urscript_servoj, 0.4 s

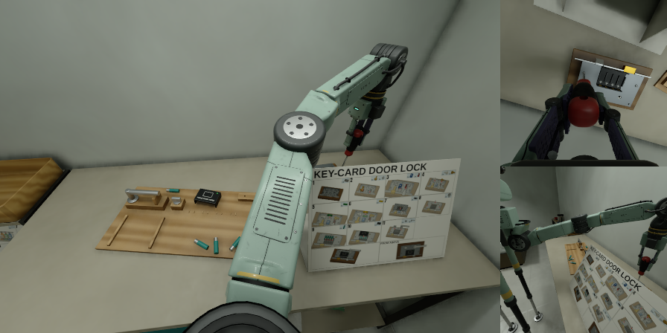R joints 17 105 86 40 -97 -104 102, 757 -415 984, 0 0 -100, -32 95 0, 30. Torso joints 618. Base. Camera 239 -9 1355, 74 -8 -66, -10 -99 0
servoj([0.2985, 1.8409, 1.4953, 0.7013, -1.6913, -1.8191, 1.7856])
rq_move(190)
set_torso([0.618])
set_base([0.000, 0.000, 0.0000])

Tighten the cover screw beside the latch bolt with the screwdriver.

servoj([0.3239, 1.8407, 1.5094, 0.6580, -1.6908, -1.8229, 2.2427])
rq_move(210)
set_base([0.000, 0.000, 0.0001])
